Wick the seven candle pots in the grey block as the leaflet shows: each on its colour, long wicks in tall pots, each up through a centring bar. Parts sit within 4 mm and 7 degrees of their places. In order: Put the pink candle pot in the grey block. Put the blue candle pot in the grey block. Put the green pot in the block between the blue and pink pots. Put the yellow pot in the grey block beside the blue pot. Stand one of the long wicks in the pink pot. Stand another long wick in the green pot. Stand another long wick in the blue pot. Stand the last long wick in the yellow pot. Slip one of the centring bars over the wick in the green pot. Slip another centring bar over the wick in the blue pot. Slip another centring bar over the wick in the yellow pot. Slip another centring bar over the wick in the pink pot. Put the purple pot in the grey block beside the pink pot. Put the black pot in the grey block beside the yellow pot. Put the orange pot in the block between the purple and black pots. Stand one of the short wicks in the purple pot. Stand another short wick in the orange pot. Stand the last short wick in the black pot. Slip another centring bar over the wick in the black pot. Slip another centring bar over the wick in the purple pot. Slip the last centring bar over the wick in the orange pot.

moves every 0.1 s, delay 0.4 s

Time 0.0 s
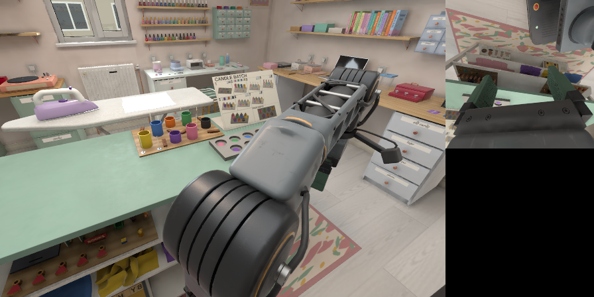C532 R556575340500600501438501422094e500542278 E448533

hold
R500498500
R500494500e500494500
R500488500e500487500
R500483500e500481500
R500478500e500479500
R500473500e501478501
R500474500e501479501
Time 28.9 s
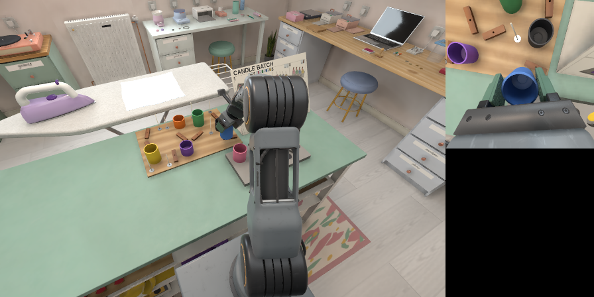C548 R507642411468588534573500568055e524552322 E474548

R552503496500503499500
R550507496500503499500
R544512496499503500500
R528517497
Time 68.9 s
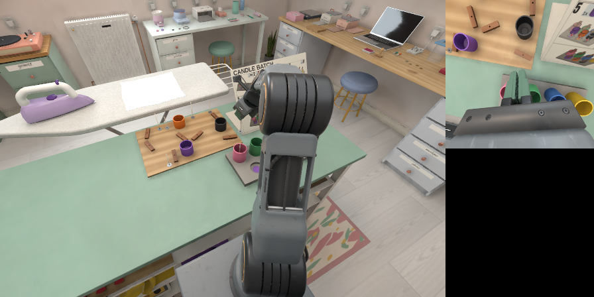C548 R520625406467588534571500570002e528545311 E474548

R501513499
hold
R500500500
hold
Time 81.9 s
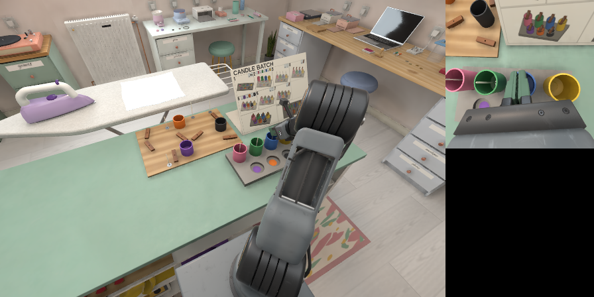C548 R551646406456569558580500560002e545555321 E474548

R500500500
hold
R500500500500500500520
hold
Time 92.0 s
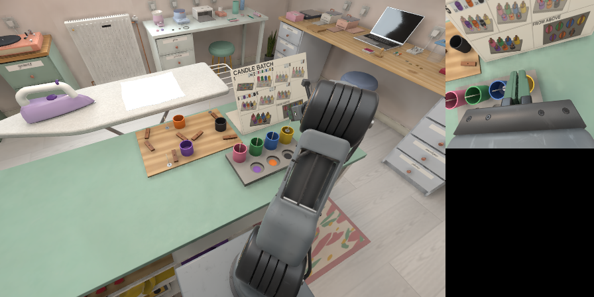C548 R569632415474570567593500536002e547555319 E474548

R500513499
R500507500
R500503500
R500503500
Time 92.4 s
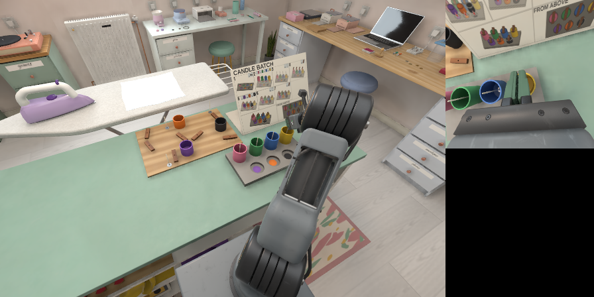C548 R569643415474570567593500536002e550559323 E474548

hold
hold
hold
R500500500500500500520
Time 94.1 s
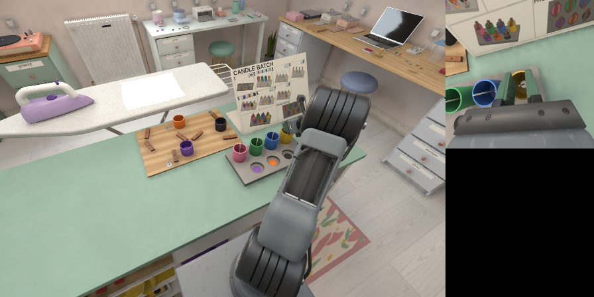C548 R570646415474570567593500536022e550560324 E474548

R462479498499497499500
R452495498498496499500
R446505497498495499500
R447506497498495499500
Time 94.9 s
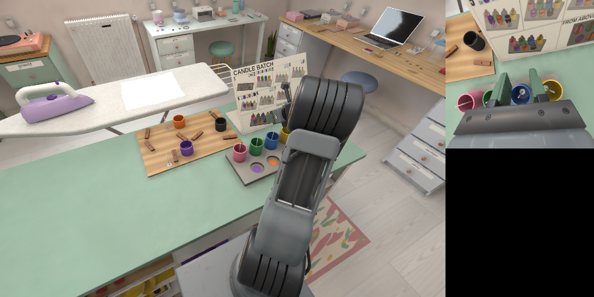C548 R546634414471572563591500542035e537550317 E474548

R446507496498495500500
R447506497499495499500
R447506497499495499500
R447506497498495499500
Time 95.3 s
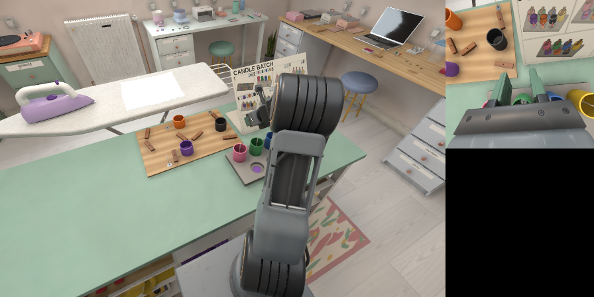C548 R523636413468574559588500548035e528549317 E474548

R447506497498496499500
R447506497498496499500
R447506497499495499500
R447506497499495499500
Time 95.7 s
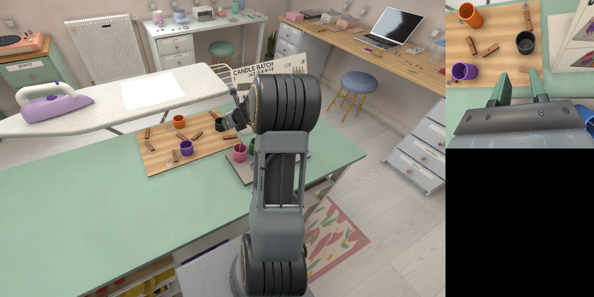C548 R500639412465576555584500554035e520550318 E474548

R447506497498495499500
R447506497498495499500
R447506497499496499500
R446506497499496499500
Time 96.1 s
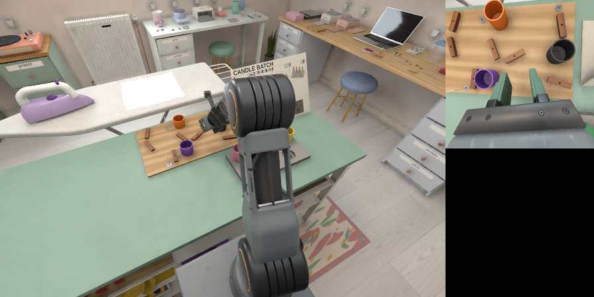C548 R476642411463578551581500559035e510552321 E474548

R447506497499495499500
R447506497498495499500
R447505497498496499500
R447506497499496499500
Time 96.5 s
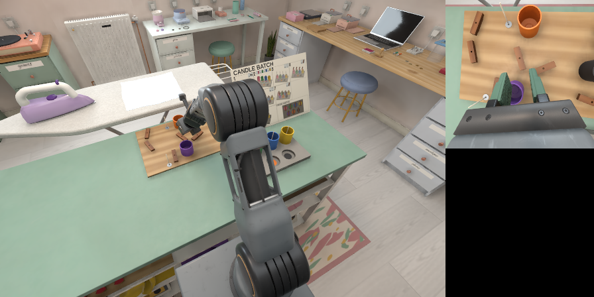C548 R453645409461580546576500564035e500558324 E474548

R448509497499496499500
R453512497499496499500
R469517498499497500500
R485519499
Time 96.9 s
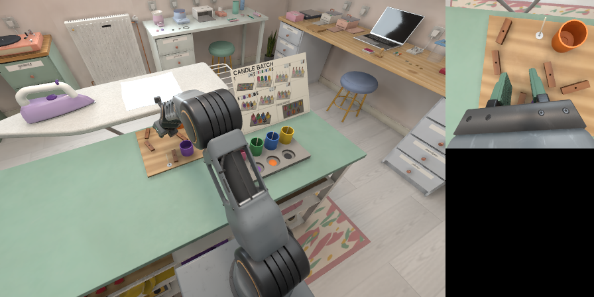C548 R431648408460582541572500569035e489566326 E474548

R495513500
hold
hold
hold
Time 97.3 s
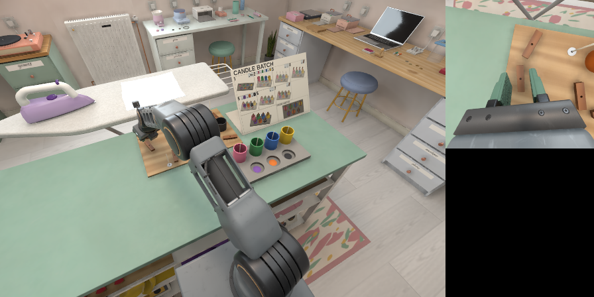C548 R414654407459583538568500573035e481576329 E474548

hold
R502509500500499500500
R503518500
R502523500500499500500
R501519500
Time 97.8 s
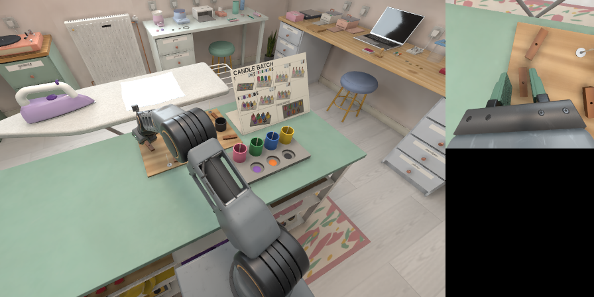C548 R413656407459583538568500573035e481577329 E474548

R501511500
R500504500
hold
R500500500500500500474
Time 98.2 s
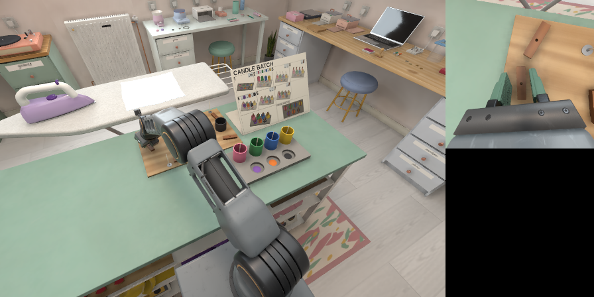C548 R414663407458583538567500574035e480580331 E474548

hold
hold
hold
hold
hold
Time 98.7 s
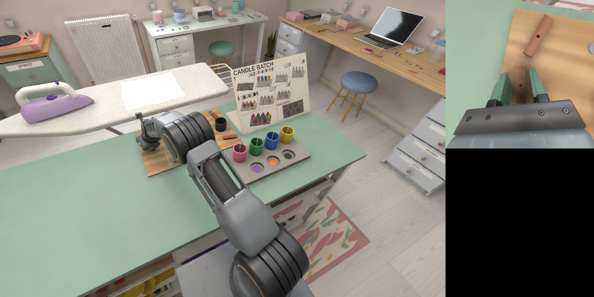C548 R414665407458583538567500574035e480581331 E474548

hold
hold
R501486500
R505474500
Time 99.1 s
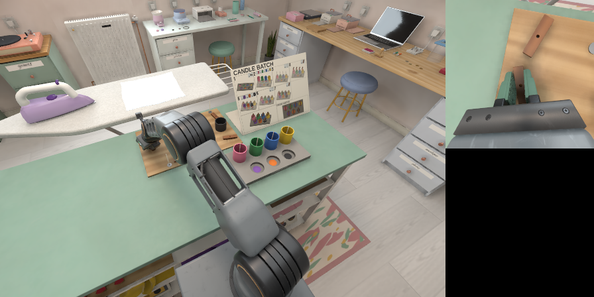C548 R414665407458583538567500574018e480581331 E474548

R522469499500502500500
R540475497500504499500
R550480497500505500500
R554486496499505500500
R556489496499505499500
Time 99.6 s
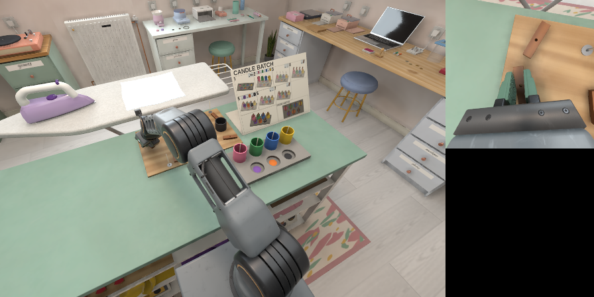C548 R416658407458583538568500574017e483574329 E474548

R557489496500505499500
R556489496500505500500
R556489496500505500500
R556489496499505499500
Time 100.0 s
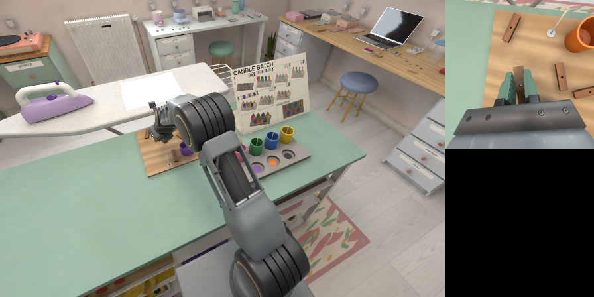C548 R440649405462583541573500568017e494561324 E474548

R557490496499505499500
R557490496500506500500
R557490497500506500500
R557489497500505500500
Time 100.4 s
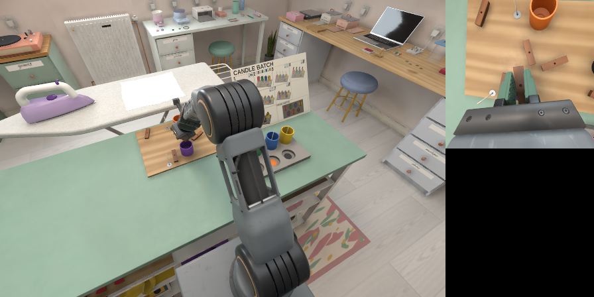C548 R461645404464582544578500563017e506552319 E474548

R557489497500505499500
R556489496500505499500
R556490496499505500500
R557490496499506500500
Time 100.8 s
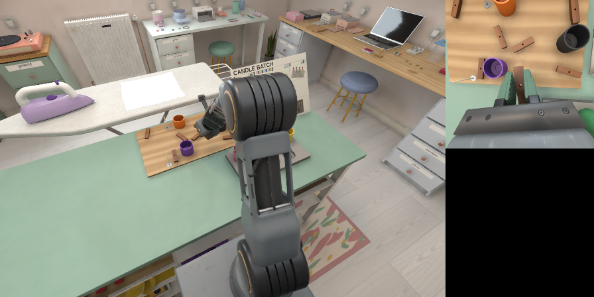C548 R485640402468583546582500557017e516547313 E474548

R557490497500506500500
R555493496500505499500
R551499497500505499500
R533510498
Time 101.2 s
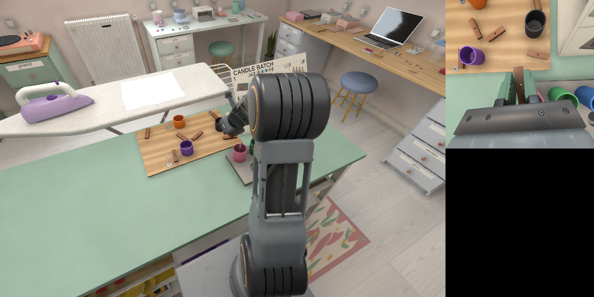C548 R509636400471583548586500550017e524544308 E474548

R515519499
R504515500
R500506500
R500500500
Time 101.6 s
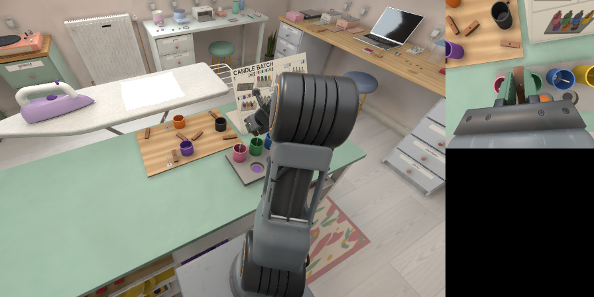C548 R531634399475583551590500544017e530543307 E474548

R500500500
hold
hold
hold
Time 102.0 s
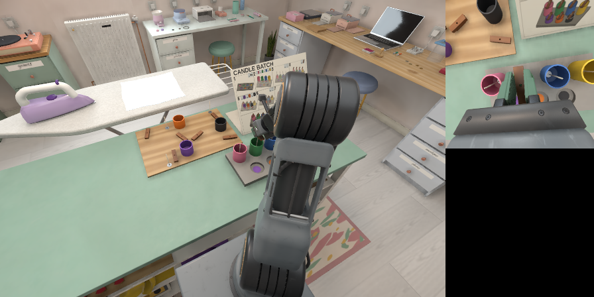C548 R533639398476583551590500544017e531545309 E474548

R501502499
R501505499
R501507499
R500508500
R500510500
R500513500
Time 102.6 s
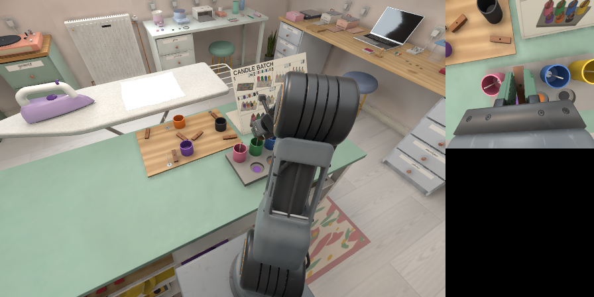C548 R533639398476583551590500544017e531545309 E474548

R500514499
R500512499
R500509500
R500507500
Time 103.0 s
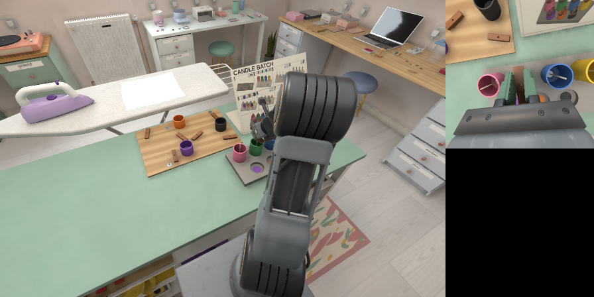C548 R533643398476583551590500544017e532546312 E474548

hold
hold
R500502500499500500510
R500502500499500500509
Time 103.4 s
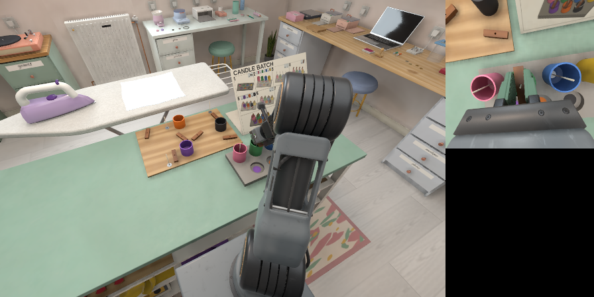C548 R533648398476583551590499544017e532548314 E474548

hold
hold
hold
R500500500
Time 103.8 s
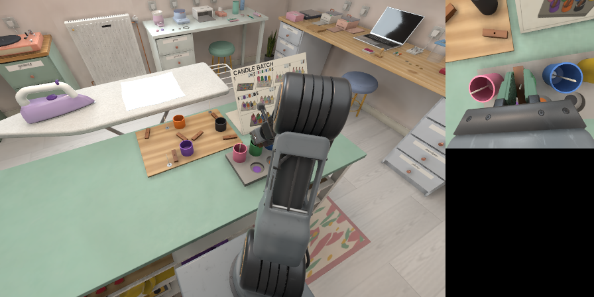C548 R533648398476583551590500544017e532548315 E474548

hold
hold
hold
R500489500
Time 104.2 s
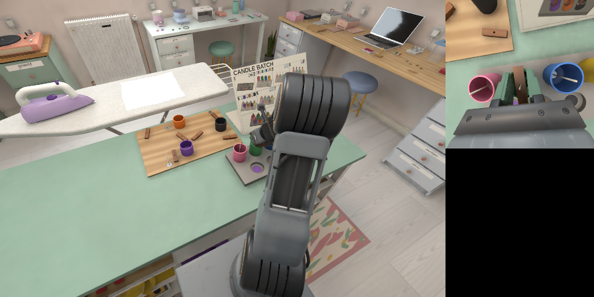C548 R533649398476583550590500544026e532548315 E474548

R498478501500500500505
R488471504500499500500
R475472507499497500500
R461485510497495499500
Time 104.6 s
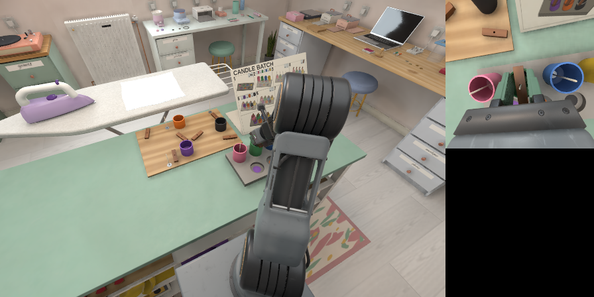C548 R533647398476583550590500544026e532547313 E474548

R452501513497494498500
R448510514497493498500
R449510514497493498500
R450509514497494498500
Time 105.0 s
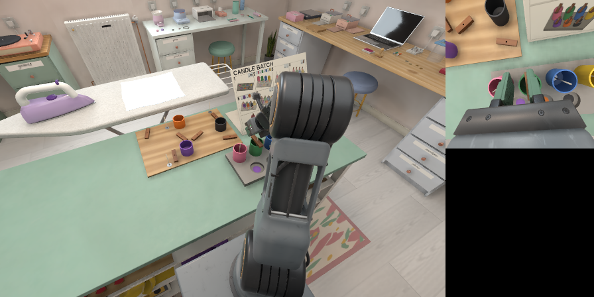C548 R524637401474584548588500547026e528545310 E474548

R449510514497494498500
R449510514497493498500
R449510513497493499500
R449510514498493499500
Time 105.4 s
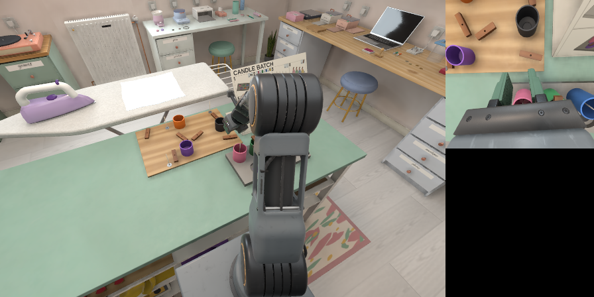C548 R501641407473587541583500555031e520549317 E474548

R449510514498493498500
R449510514497494498500
R450510514497494498500
R451512513498494498500
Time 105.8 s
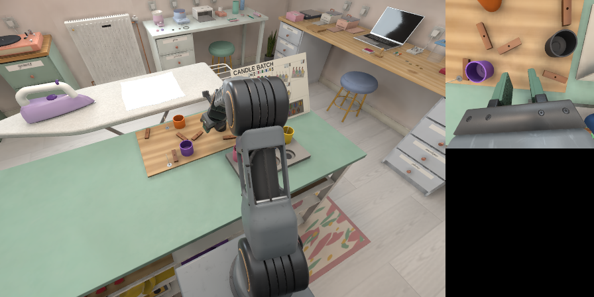C548 R479645413472590534577500564031e511556326 E474548

R455515512498494498500
R470519508499496499500
R486521504500498500500
R496513501
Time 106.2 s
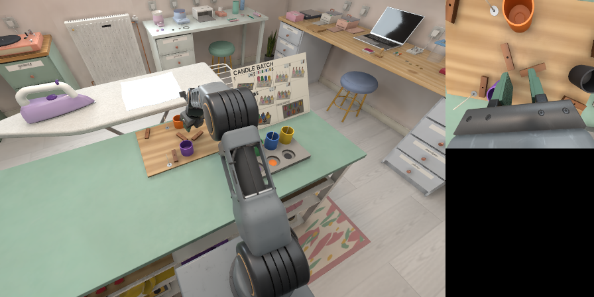C548 R458650419472592528571500570031e500568334 E474548

hold
hold
R501500500
hold
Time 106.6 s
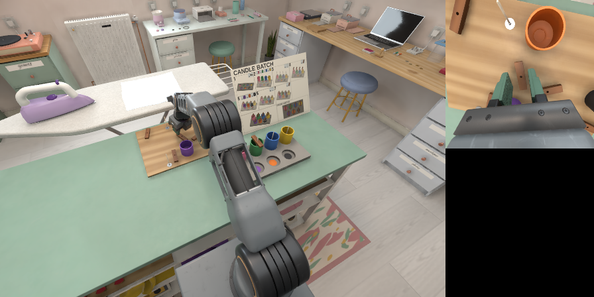C548 R449657421473593525568500573031e495577338 E474548

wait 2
R499509500500498500500
R498517500500497500500
R499521500
R500518500
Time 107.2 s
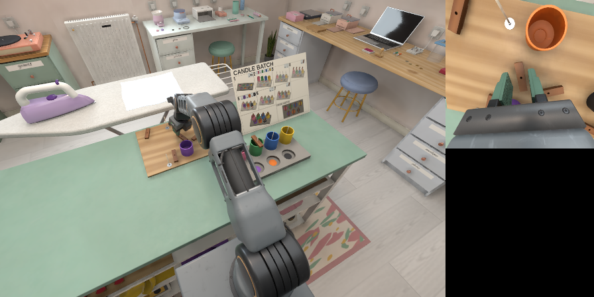C548 R449657421472593526568500573031e495577338 E474548

R500511500
R500504500
hold
R500500500500500500477
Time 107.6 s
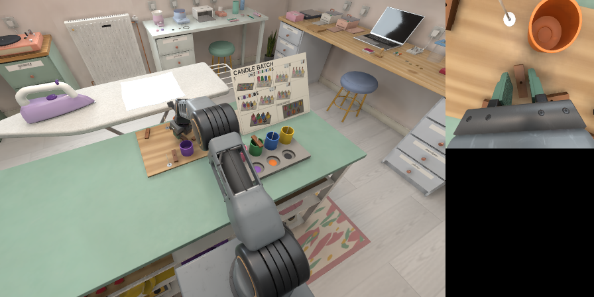C548 R449665421472593525566500575031e494581340 E474548

hold
hold
hold
hold
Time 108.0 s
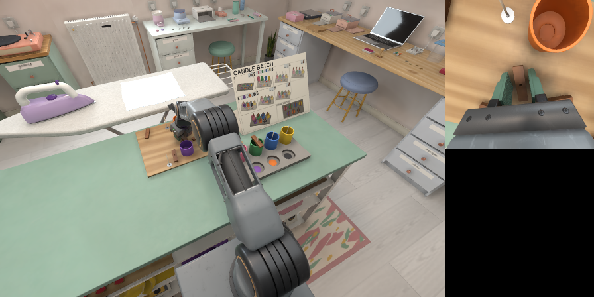C548 R449666421472593525566500575031e494582340 E474548

hold
hold
hold
hold
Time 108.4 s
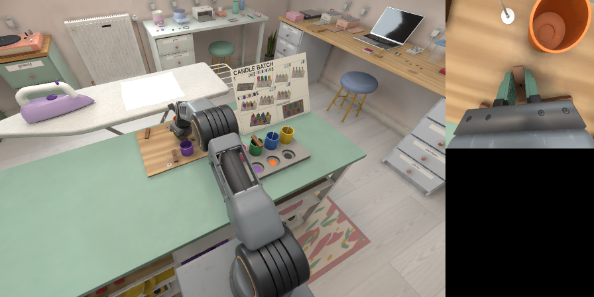C548 R449666421472593525566500575018e494582340 E474548

hold
R501487500
R505475499
R520470497500502500500
R537473495500504500500
R548478494499506500500
R552483493499506499500
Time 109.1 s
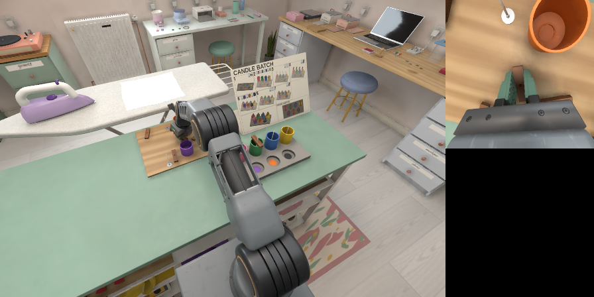C548 R449662421472593525566500575017e495578339 E474548

R553487493500506499500
R553488493500506500500
R554487493500506500500
R553487493499506499500
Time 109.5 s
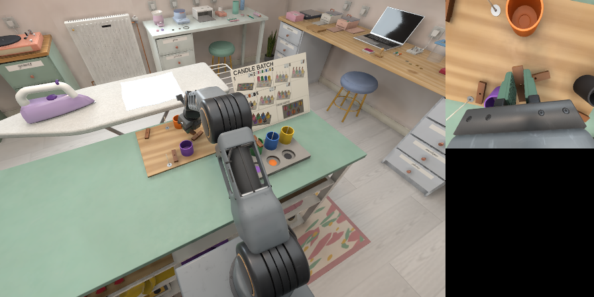C548 R465652419473593527571500570017e504566334 E474548

R553487493499506500500
R553488493500506500500
R555488493500506499500
R554487493500506499500
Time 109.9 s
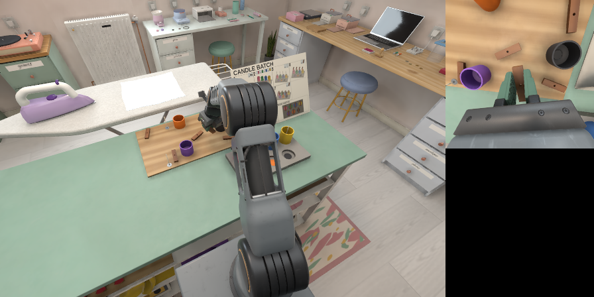C548 R488646416476592529577500564017e515558328 E474548

R554487493500506500500
R554487493500506500500
R554487493499506500500
R553489493499506500500
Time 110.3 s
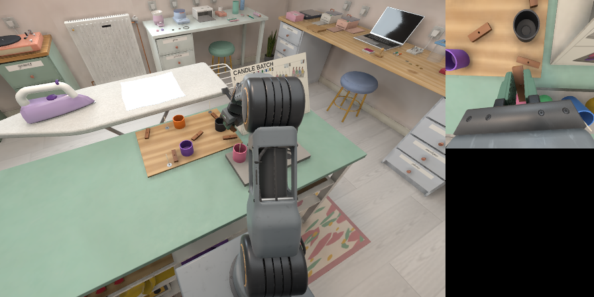C548 R514640412479593532583500556017e524553323 E474548

R552492494500506499500
R547498494500506499500
R531509496
R514518498500502500500
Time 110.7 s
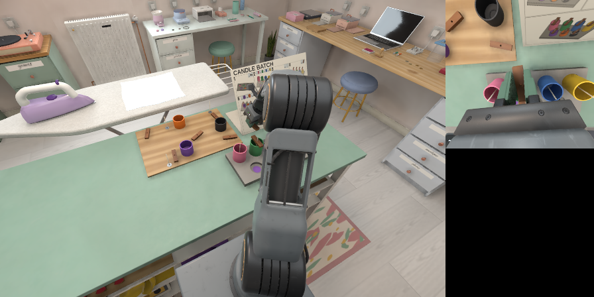C548 R534635409481593533587500549017e532550319 E474548

R503514500
hold
R499500500
R500500500
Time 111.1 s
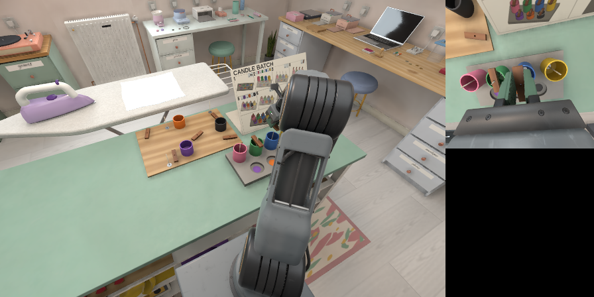C548 R551638407484593534590500543017e537552319 E474548

R500500500
hold
hold
R500502500
R501504499
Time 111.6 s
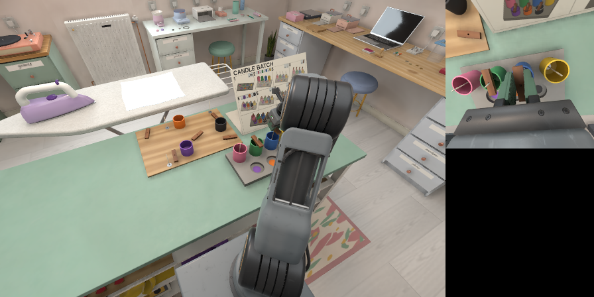C548 R551639407484593534590500543017e537552320 E474548

R501506499
R500508500
R500511500
R500513500
R500513500
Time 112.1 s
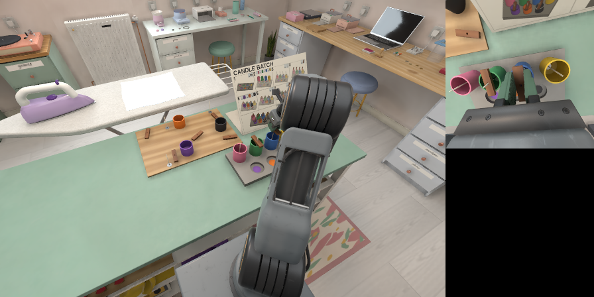C548 R552641407484593534590500543017e537552320 E474548

R500512500
R500510500
R500507500
hold
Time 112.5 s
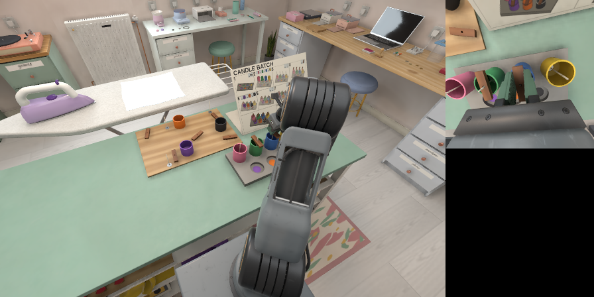C548 R552646407484593534590500543017e538554322 E474548

hold
R500500500500500500510
R500500500500500500509
hold
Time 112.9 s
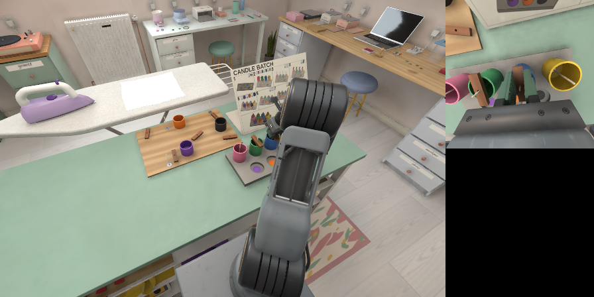C548 R552649407484593534590500543017e539555323 E474548

hold
hold
hold
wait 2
R500489500
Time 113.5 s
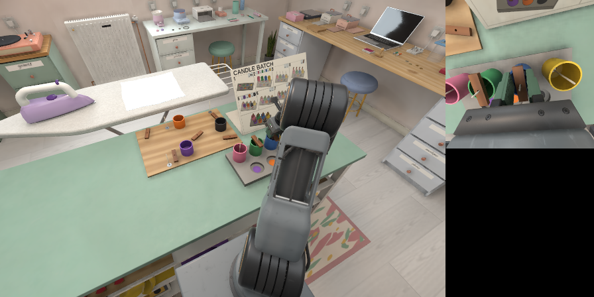C548 R552649407484593534590500543026e539555323 E474548

R498477501500498500500
R487472504500489500500
R474477507500479500505
R463493509500471500500
R457507510500466500500
R454516511499464501500
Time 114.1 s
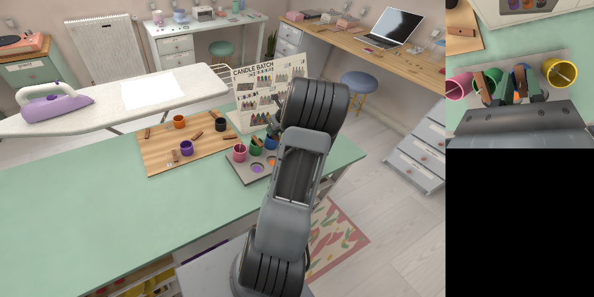C548 R551642407483593534589500545026e537553321 E474548

R455516511499464501500
R456516511500464501500
R456516510500464501500
R457517510500465500500
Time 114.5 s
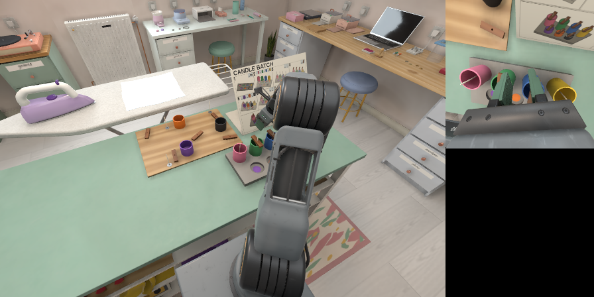C548 R534641411471593523561499579031e533557327 E474548

R460519510500468500500
R473522507500477501500
R486523503500488501500
R496514501501496501500
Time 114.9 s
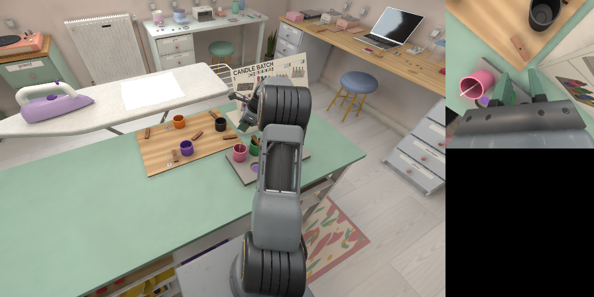C548 R513649416463593501505500600031e527569338 E474548

R499505500
hold
hold
hold
